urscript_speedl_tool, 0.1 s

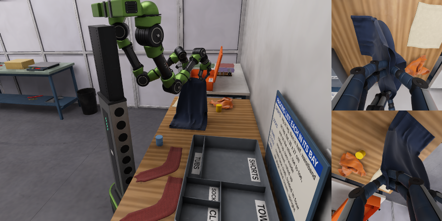R 276 510 1648, -7 98 20, -92 1 -39, 0, tips 0 -9 146, 12 9 146, -12 7 147. L 163 511 1672, 21 98 -6, 32 -1 95, 0, tips 0 12 144, 12 -6 144, -12 -4 146. Base. Camera 849, -2 42 91, 100 5 0

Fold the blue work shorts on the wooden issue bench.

speedl(in_tool([-0.002, 0.020, -0.109, 0.10, -0.09, 0.07]), a=5) # right
rq_move(255) # right
set_thumb([0.000, 0.000, 0.000]) # right
set_index([0.000, 0.000, 0.000]) # right
set_middle([0.000, 0.000, 0.000]) # right
speedl(in_tool([-0.031, -0.019, -0.105, 0.00, -0.07, 0.26]), a=5) # left
rq_move(255) # left
set_thumb([0.000, 0.000, 0.000]) # left
set_index([0.000, 0.000, 0.000]) # left
set_middle([0.000, 0.000, 0.000]) # left
set_base([0.000, 0.000, 0.00])
